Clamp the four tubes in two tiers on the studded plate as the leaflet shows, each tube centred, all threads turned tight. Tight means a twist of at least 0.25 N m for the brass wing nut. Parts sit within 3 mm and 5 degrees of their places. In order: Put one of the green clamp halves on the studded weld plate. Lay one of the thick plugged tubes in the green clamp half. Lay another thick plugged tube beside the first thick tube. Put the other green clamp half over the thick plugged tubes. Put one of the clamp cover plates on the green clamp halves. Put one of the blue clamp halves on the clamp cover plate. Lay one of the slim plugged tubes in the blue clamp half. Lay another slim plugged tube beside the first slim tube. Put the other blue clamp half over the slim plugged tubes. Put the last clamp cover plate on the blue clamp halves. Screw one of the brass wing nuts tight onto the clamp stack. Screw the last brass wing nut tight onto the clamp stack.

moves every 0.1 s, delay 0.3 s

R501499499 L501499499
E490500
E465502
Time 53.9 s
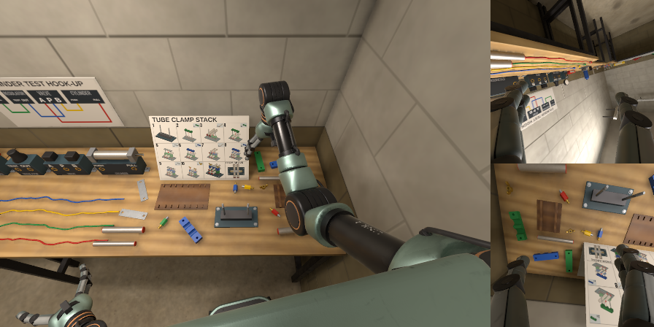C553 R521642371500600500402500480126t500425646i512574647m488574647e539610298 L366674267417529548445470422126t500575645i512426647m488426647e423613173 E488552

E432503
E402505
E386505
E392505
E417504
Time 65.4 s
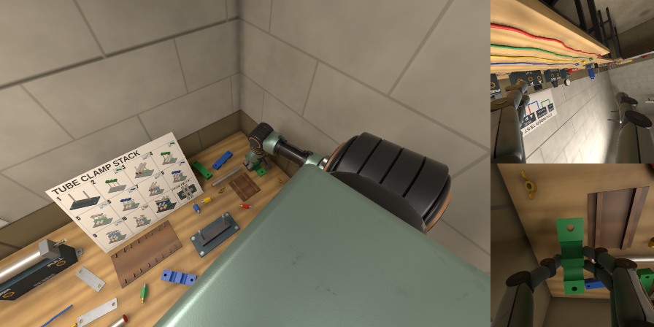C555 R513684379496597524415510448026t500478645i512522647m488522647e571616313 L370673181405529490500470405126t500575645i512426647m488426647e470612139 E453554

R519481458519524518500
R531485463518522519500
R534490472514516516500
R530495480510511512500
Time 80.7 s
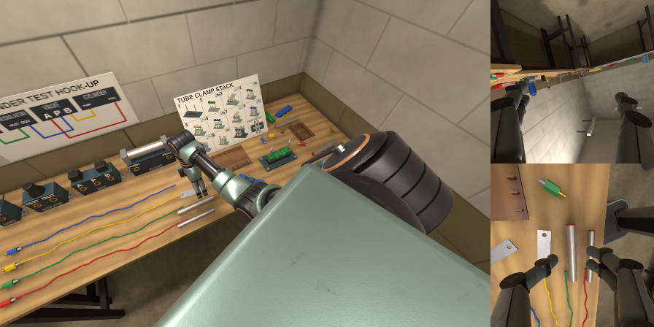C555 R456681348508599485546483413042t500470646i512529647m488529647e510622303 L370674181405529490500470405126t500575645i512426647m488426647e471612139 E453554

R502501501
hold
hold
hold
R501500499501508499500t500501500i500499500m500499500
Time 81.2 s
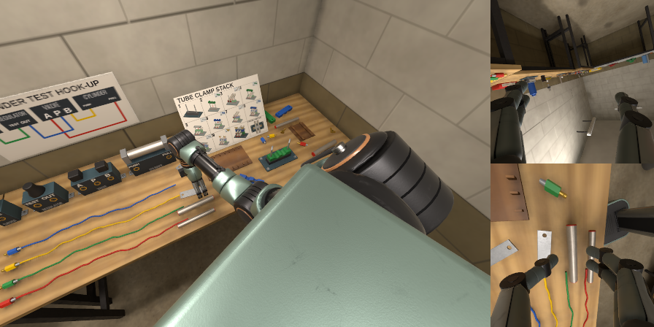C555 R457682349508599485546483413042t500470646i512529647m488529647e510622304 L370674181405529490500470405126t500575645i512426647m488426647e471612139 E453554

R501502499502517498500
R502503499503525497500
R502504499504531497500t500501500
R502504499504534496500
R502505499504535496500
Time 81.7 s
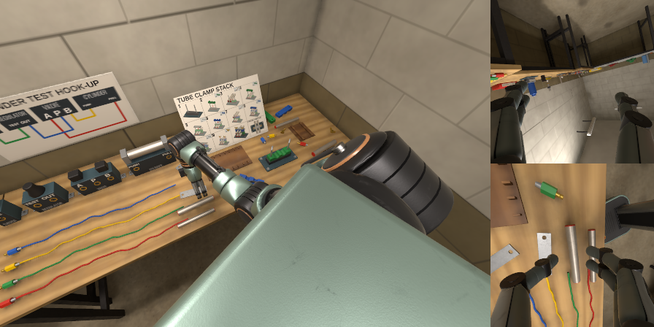C555 R457682349508599485536483408041t500470646i512528647m488528647e510622303 L370674182405529490500470405126t500575645i512426647m488426647e471612139 E453554

R503505499504536496500
R503505498504536497500
R503505498504537497500
R502505499504536497500
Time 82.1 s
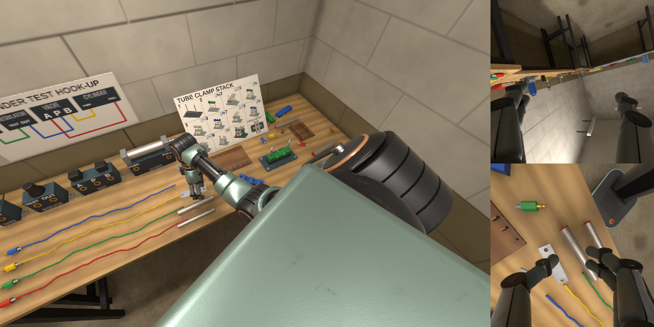C555 R457684349507599487491488401040t500471646i512528647m488528647e511623302 L370674182405529490500470405126t500575645i512426647m488426647e471612139 E453554

R502505499504536498500
R502505499504536498500
R502505499504537498500
R502504499503536498500
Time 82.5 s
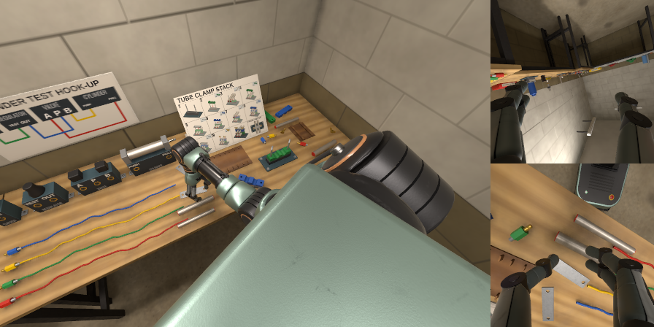C555 R458687348505599490444495418039t500471646i512528647m488528647e513624300 L370674182405529490500470405126t500575645i512426647m488426647e471612139 E453554

R503505498503536498500
R503505499503537499500
R502505499503536499500
R503505499503536499500
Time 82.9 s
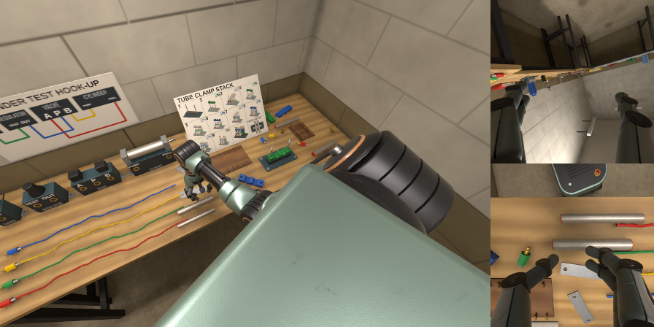C555 R458689348504600493411500455039t500471646i512528647m488528647e514625298 L370674182405529490500470405126t500575645i512426647m488426647e471612139 E453554

R502505499503536499500
R502505499503537500500
R502505498502536500500
R503505498502536500500
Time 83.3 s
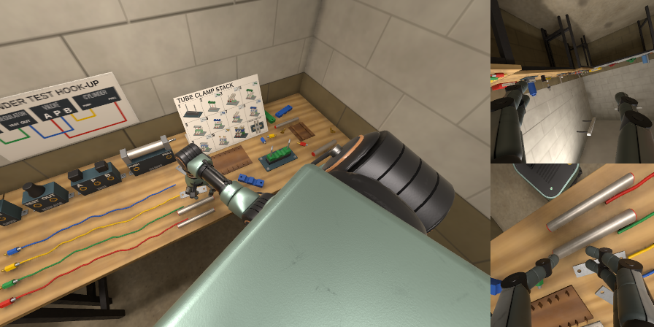C555 R459691348503600495400503505039t500471646i512528647m488528647e515626297 L370674182405529490500470405126t500575645i512426647m488426647e471612139 E453554

R502504499502536500500
R502505499502536500500
R502508499502533501500
R503512499502528501500
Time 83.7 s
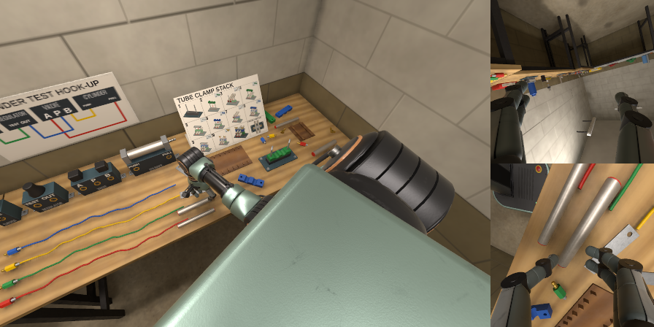C555 R459694347501600497416503553039t500471646i512528647m488528647e517627295 L370674182405529490500470405126t500575645i512426647m488426647e471612139 E453554

R502516499501518500500
R502516499
R501510499
R501504500501500501500
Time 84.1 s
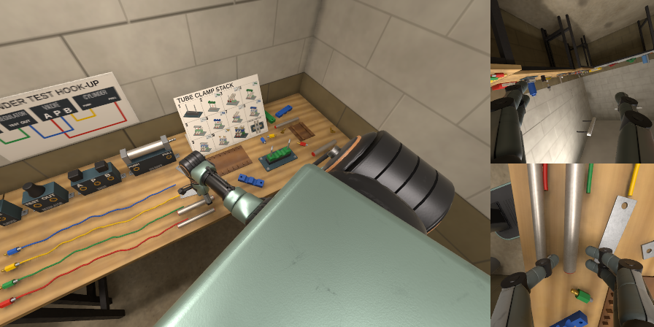C555 R460697347500600500448500586039t500471646i512528647m488528647e518627294 L370674182405529490500470405126t500575645i512426647m488426647e471612139 E453554

hold
R501499499500500500500
hold
hold
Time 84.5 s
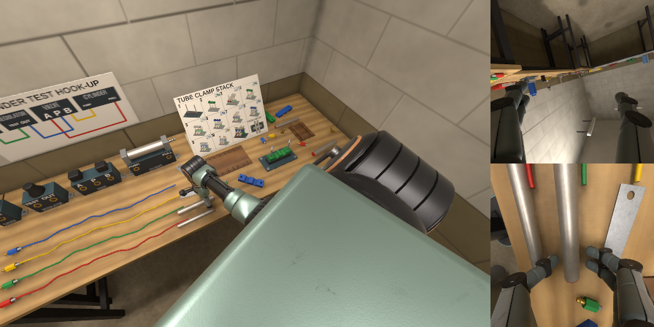C555 R460702347500600500454500589039t500471646i512528647m488528647e517627294 L370674182405529490500470405126t500575645i512426647m488426647e471612139 E453554

Rt500505500i500496500m500496500
Ri500495500m500495500
Rt500505500i500495500m500495500
Rt500505500i500495500m500495500
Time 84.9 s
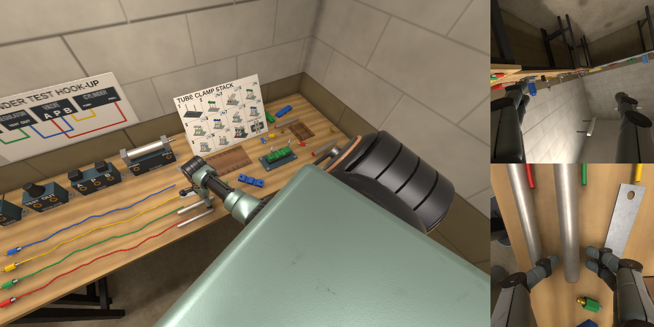C555 R460702347500600500454500589039t500471646i512528647m488528647e517627294 L370674182405529490500470405126t500575645i512426647m488426647e471612139 E453554

Rt500505500i500495500m500495500
R501499500t500505500i500495500m500495500
Rt500506500i500495500m500495500
Rt500501500i500498500m500499500
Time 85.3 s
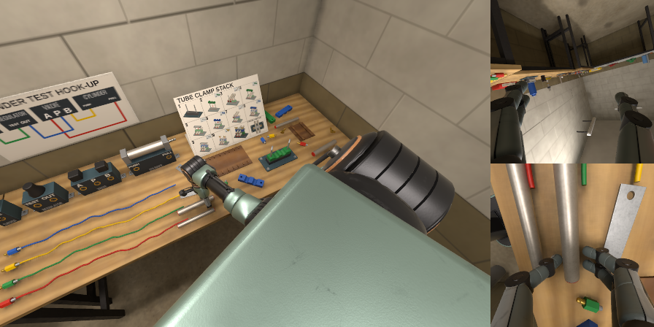C555 R460702347500600500454500589029t500477646i512523647m488523647e517627294 L370674182405529490500470405126t500575645i512426647m488426647e471612139 E453554

Rt500511495i500492497m500492497
Rt500522489i500484493m500484493
R501498500t500530484i500477490m500477490
R501490500t500528485
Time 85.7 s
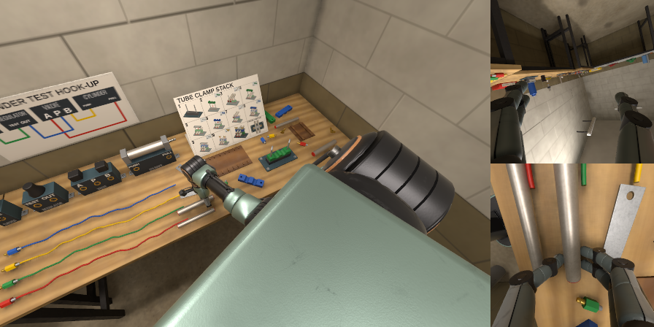C555 R460702347500600500454500589022t500480646i512519647m488519647e517627295 L370674182405529490500470405126t500575645i512426647m488426647e471612139 E453554

R501481500501501501500
R503471500503505504500t500527486
R505464500506510508500
R507465501510516513500
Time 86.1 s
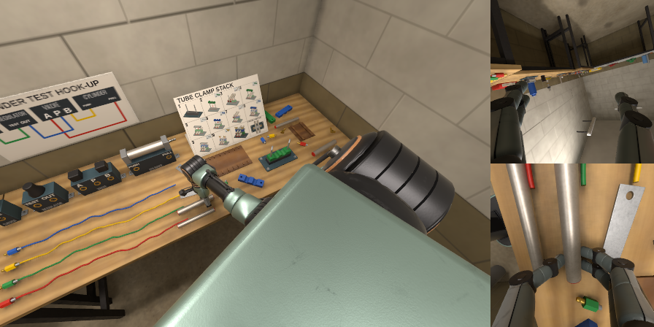C555 R460701347500600500454500589019t500482645i512518646m488518646e517627294 L370674182405529490500470405126t500575645i512426647m488426647e471612139 E453554

R509472501513520517500
R510477502513522520500
R510477503511522521500
R510477503510522523500
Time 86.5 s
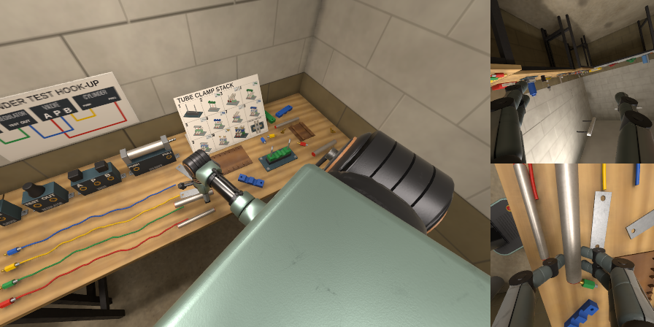C555 R461689347491599509466488593019t500482645i512518646m488518646e525630288 L370674181405529490500470405126t500575645i512426647m488426647e471612139 E453554

R509478503509520523500
R508479502508519524500
R508481502506516522500
R507485502504512519500
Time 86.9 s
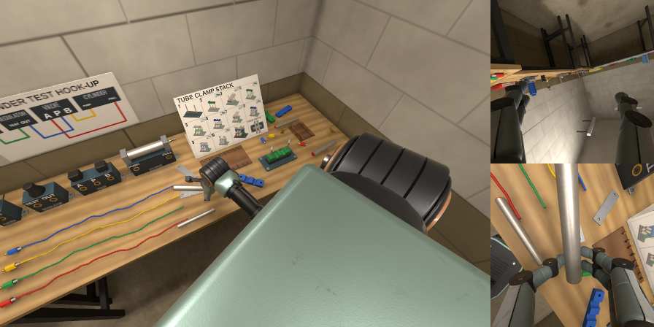C555 R464679349470590531503468595019t500482645i512518646m488518646e539632277 L370674182405529490500470405126t500575645i512426647m488426647e471612139 E453554

R505489502503509514500
R503494501502505508500
hold
R500499500
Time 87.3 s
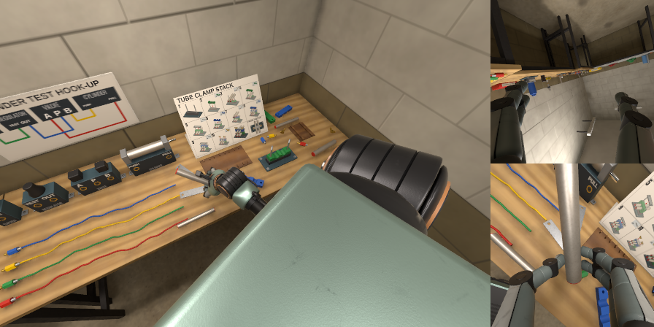C555 R466672351454575547534466588019t500482645i512518646m488518646e552630270 L370674182405529490500470405126t500575645i512426647m488426647e471612139 E453554

hold
R500499500500500501500
hold
B499497500
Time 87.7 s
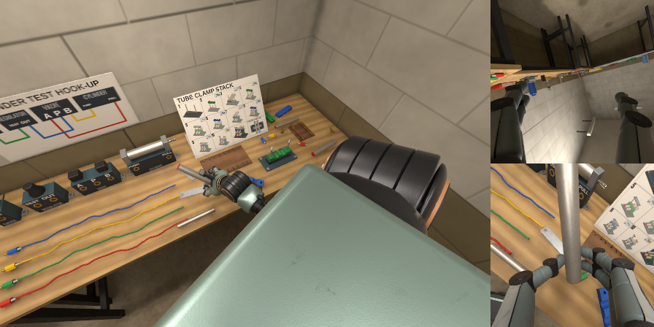C555 R467670351451571551540467585019t500482645i512518646m488518646e555630268 L370674182405529490500470405126t500575645i512426647m488426647e471612139 E453554

B496490500
B492479500
B489467500
B485457500
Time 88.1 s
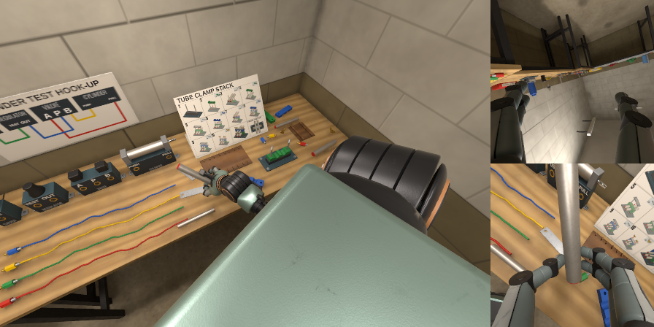C555 R467670351450570551540467585019t500482645i512518646m488518646e555630269 L370674182405529490500470405126t500575645i512426647m488426647e471612139 E453554

B482448500
B479442500
B478437500
B477435500
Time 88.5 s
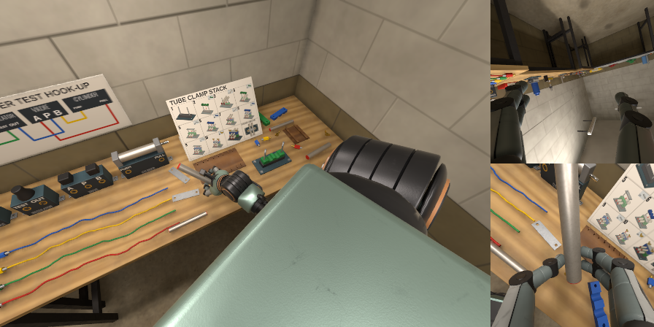C554 R468670352451571551540467585019t500482645i512518646m488518646e557630270 L371674182405530491500470405126t500575645i512426647m488426647e473612141 E453554

B477435500
B478437500
B479439500
B481444500
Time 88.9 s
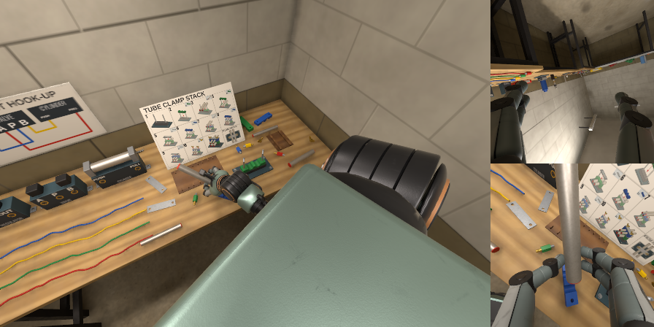C555 R467670351450571551540467585019t500482645i512518646m488518646e555630268 L370674182405529490500470405126t500575645i512426647m488426647e471612139 E453554

B483452500
R499499498 B486461500
B490471500
B494483500
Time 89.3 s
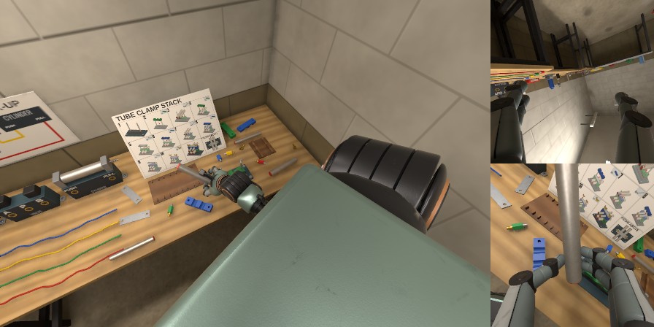C555 R466670351450570551540467585019t500482645i512518646m488518646e554630268 L369673181405529490500470405126t500575645i512426647m488426647e470612139 E453554

hold
Rt500526487i500477489
hold
hold
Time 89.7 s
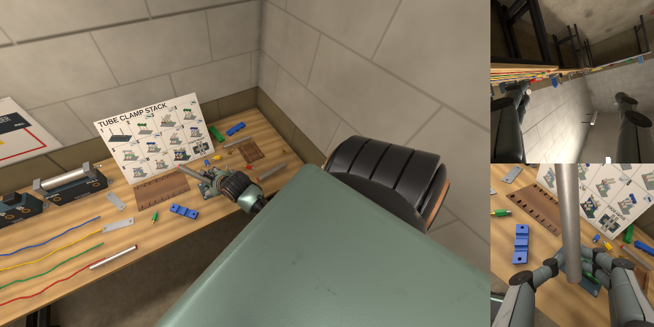C555 R466670350450570551540467585019t500482645i512518646m488518646e553630267 L369673181405529490501470405126t500575645i512426647m488426647e469612138 E453554

R502499501
hold
hold
hold
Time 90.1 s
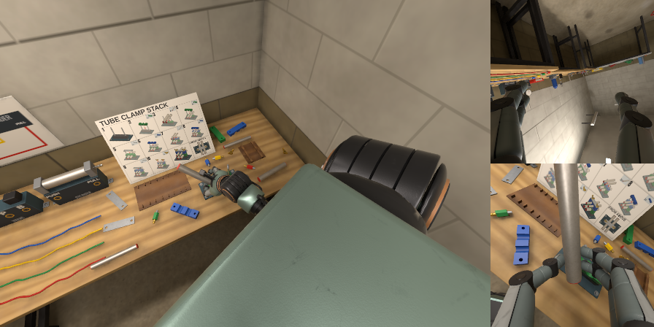C554 R467670351451571551540467585019t500482645i512518646m488518646e556630269 L370674182405529491500470405126t500575645i512426647m488426647e472612140 E453554

hold
R501498500494504499500
R503498502487508498500
R504497505482512496500
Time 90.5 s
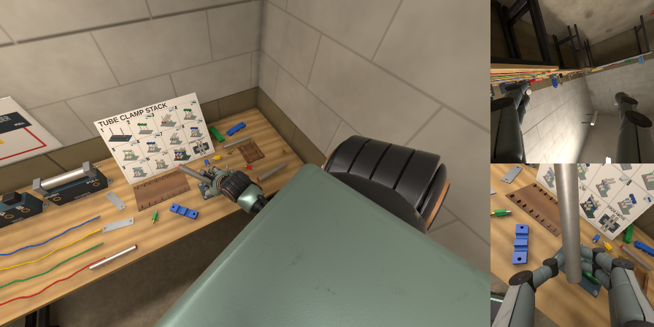C555 R466670351450570551540467585019t500482645i512518646m488518646e554630268 L369673182405529490500470405126t500575645i512426647m488426647e470612139 E453554

R506498506478516494500
R506498506476519493500
R506497506476520492500
R505497506477521490500
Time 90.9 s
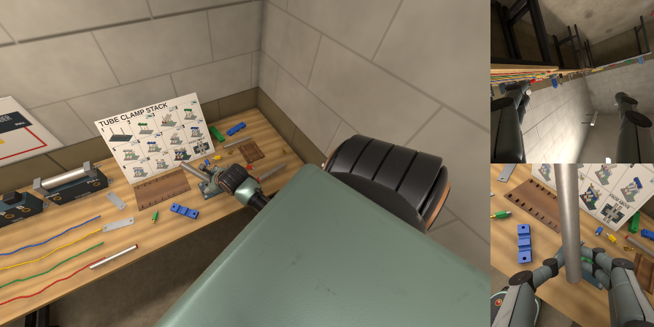C555 R468670352457579544548479585019t500482645i512518646m488518646e552631274 L370674182405529490500470405126t500575645i512426647m488426647e471612140 E453554

R506497506478522489500
R506500505479523487500
R506506505482522487500
R504522504487517490500
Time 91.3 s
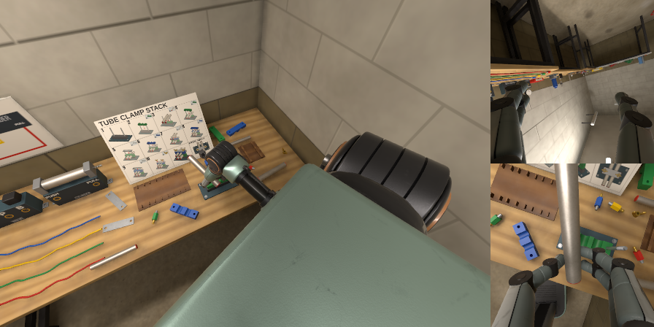C555 R470670354477594524569499572019t500482645i512518646m488518646e543631289 L370674182405529490500470405126t500575645i512426647m488426647e471612139 E453554

R503536502493509494500
R503539499497504497500
R502529499
R502517499
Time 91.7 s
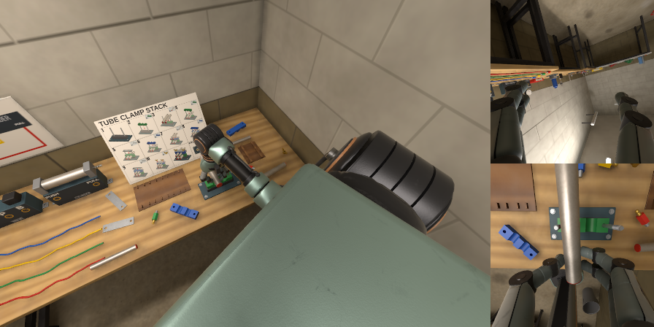C555 R473674355497600502587501549019t500482645i512518646m488518646e532628300 L370674181405529490500470405126t500575645i512426647m488426647e471612139 E453554

hold
hold
hold
hold
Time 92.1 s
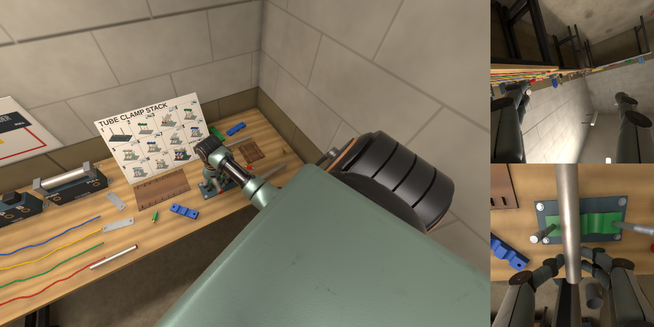C555 R473687355500600499589500546019t500482645i512518646m488518646e530628300 L370674181405529490500470405126t500575645i512426647m488426647e471612139 E453554

hold
R500497499
hold
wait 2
R502503500501500501500
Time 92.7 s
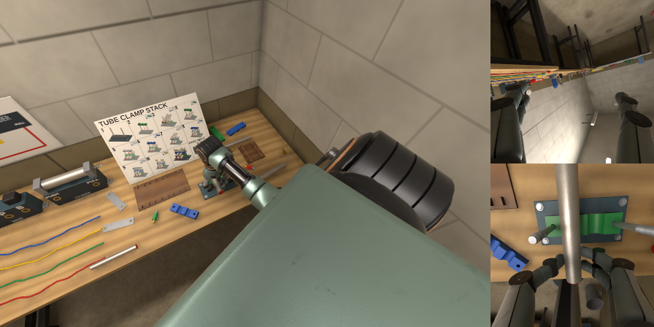C555 R473687355500600500589500546019t500482645i512518646m488518646e530628300 L370674182405529490500470405126t500575645i512426647m488426647e471612139 E453554

R502507500502500501500
R503510500502501501500
R502510500502501501500
R502509500
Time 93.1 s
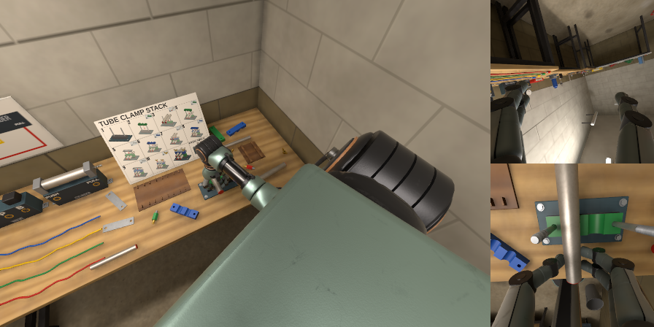C555 R473687355500600500589500546019t500482645i512518646m488518646e530628300 L370674182405529490500470405126t500575645i512426647m488426647e471612139 E453554

R501507500
hold
hold
hold
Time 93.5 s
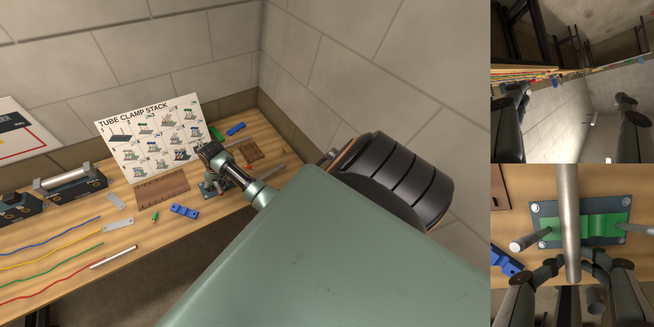C555 R474692356499600502589500545019t500482645i512518646m488518646e531629299 L370674182405529490500470405126t500575645i512426647m488426647e471612139 E453554

R501499499t500514495i500488496m500488496
Rt500499500i500499500m500499500
Rt500499500i500501500m500501500
Rt500498500i500503500m500503500
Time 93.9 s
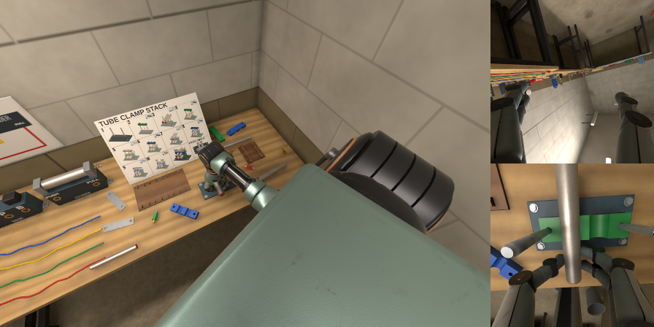C555 R474693356499600502589500545019t500482645i512518646m488518646e531629299 L370674182405529490500470405126t500575645i512426647m488426647e471612139 E453554

Rt500498500i500504500m500504500
Rt500496500i500505500m500505500
Rt500495500
hold
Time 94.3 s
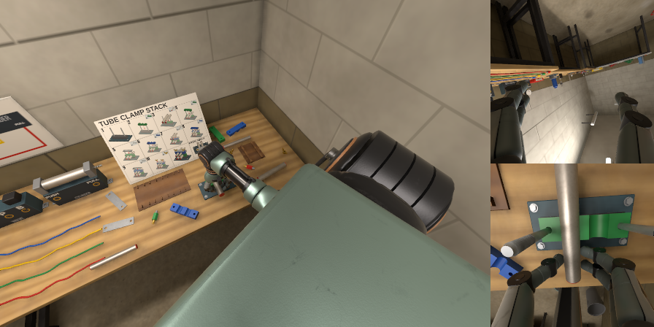C555 R474693356499600502589500545023t500479645i512520647m488520646e531629299 L370674182405529490500470405126t500575645i512426647m488426647e471612139 E453554

hold
hold
R501492499
R501479499
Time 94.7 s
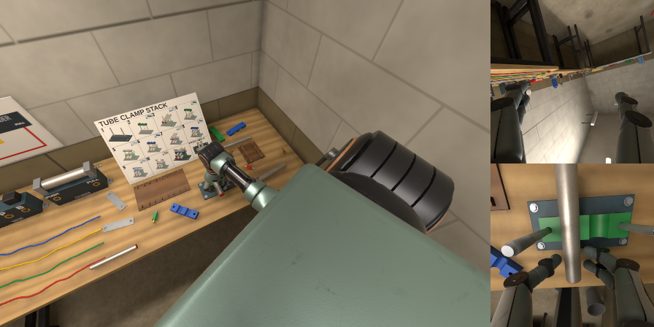C555 R474693356499600502589500545033t500475645i512524647m488525646e531629299 L370674182405529490500470405126t500575645i512426647m488426647e471612139 E453554

R503464500501499500500
R506453501502497501500
R518459503506490501500
R533476507511481502500
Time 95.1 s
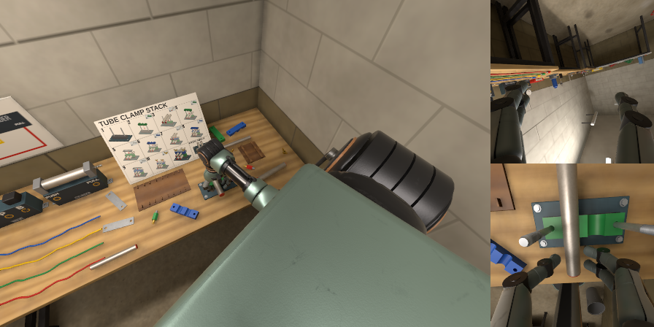C555 R474688356499600502589500545034t500474645i512525647m488525646e531629299 L370674182405529490500470405126t500575645i512426647m488426647e471612139 E453554

R546495509515474501500
R551502511518471500500
R549503511518472499500
R549504511519472497500
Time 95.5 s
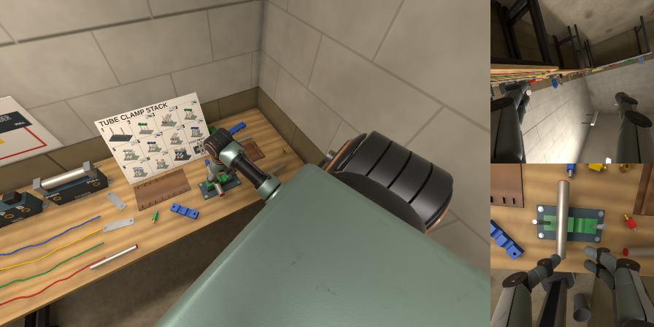C555 R483675358495599513579496561034t500474645i512525647m488525646e541629299 L370674182405529490500470405126t500575645i512426647m488426647e471612139 E453554

R547504511519473495500
R546504510520473494500
R543504509519474492500
R541505507517473489500
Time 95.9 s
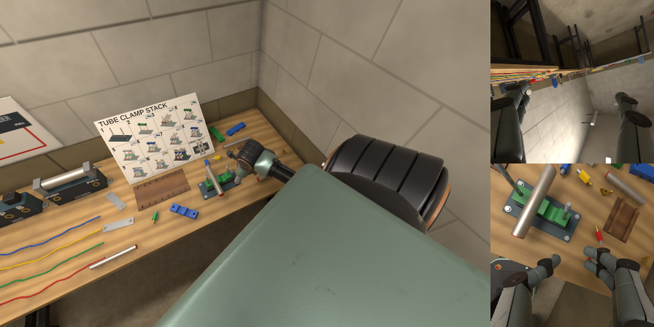C555 R502676363489593535550475583034t500474645i512525647m488525646e570622298 L369673182405529490500470405126t500575645i512426647m488426647e470612139 E453554

R534505505514474485500
R529506503512474482500
R519507499508475480500
R511507496504477479500
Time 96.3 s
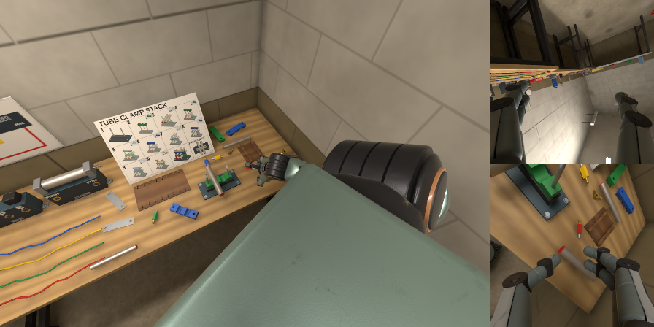C555 R519678367483584552512449585034t500474645i512525647m488525646e593606300 L369673182405529490500470405126t500575645i512426647m488426647e470612139 E453554

R505506495500481481500
R501505495498485484500
R499503496498490489500
R499501498
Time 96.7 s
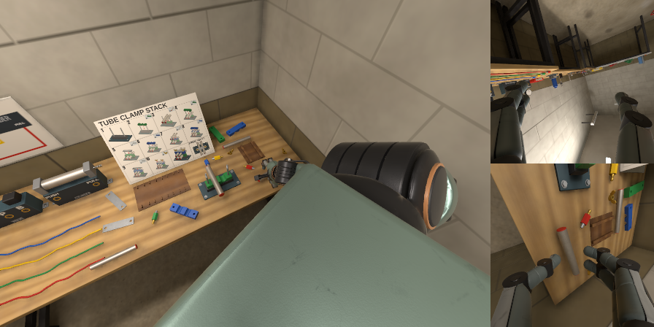C555 R526681366488583555468444577034t500474645i512525647m488525646e597601299 L369673182405529490500470405126t500575645i512426647m488426647e470612139 E453554

hold
hold
hold
hold
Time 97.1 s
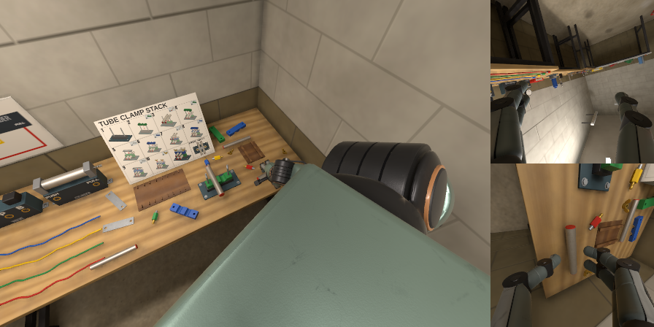C555 R527682365492585552453451573034t500474645i512525647m488525646e595604298 L370673182405529490500470405126t500575645i512426647m488426647e470612139 E453554

R499500500
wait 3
R499506506493499498500t500497500i500503500m500503500
R498514513484498496500
R497521522475498495500t500498500m500502500
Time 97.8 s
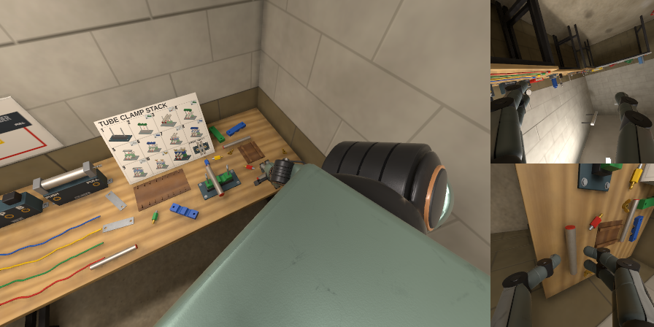C555 R526682365492585552453451573034t500474645i512525647m488525646e595605298 L370673182405529490500470405126t500575645i512426647m488426647e470612139 E453554

R496525526471498494500
R495527525471497495500
R494528519475497497500
R496525510484498498500
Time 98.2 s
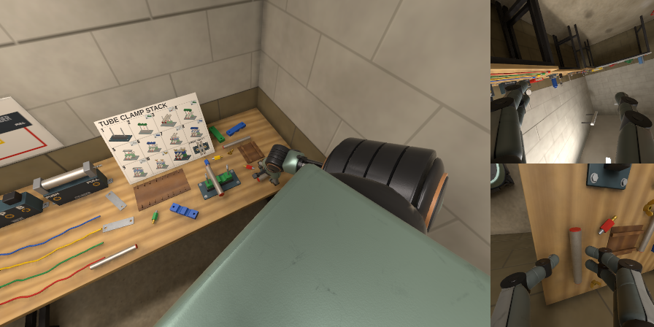C555 R526689371496595530449473582039t500471645i512527647m488527647e589607305 L369673182405529490500470405126t500575645i512426647m488426647e470612139 E453554

R499520502494499499500
R501512498
hold
hold
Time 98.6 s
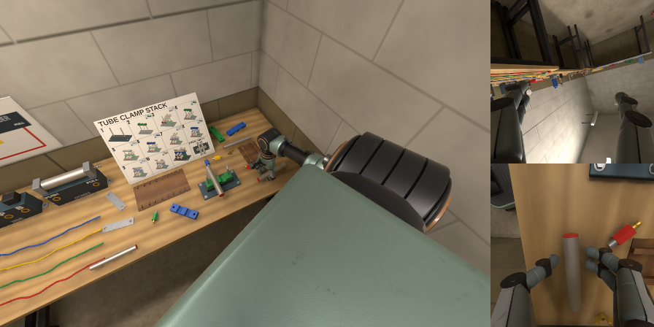C555 R524700377500600500446500584039t500471645i512528647m488527647e569616314 L370673181405529490500470405126t500575645i512426647m488426647e471612138 E453554

hold
hold
hold
Rt500505500i500495500m500495500
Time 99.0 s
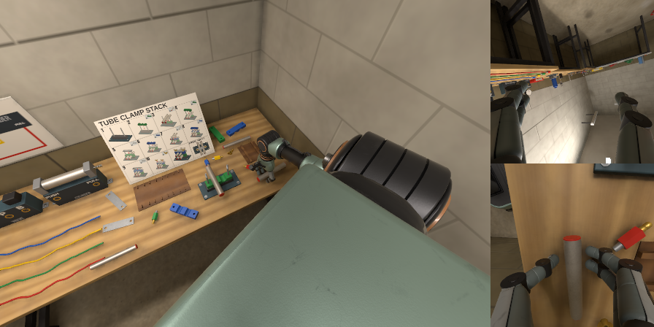C555 R524702377500600500446500584039t500471645i512528647m488527647e566617315 L369673182405529490500470405126t500575645i512426647m488426647e470612139 E453554

hold
Rt500505500i500495500m500495500
Rt500505500i500495500m500495500
Rt500505500i500495500m500495500
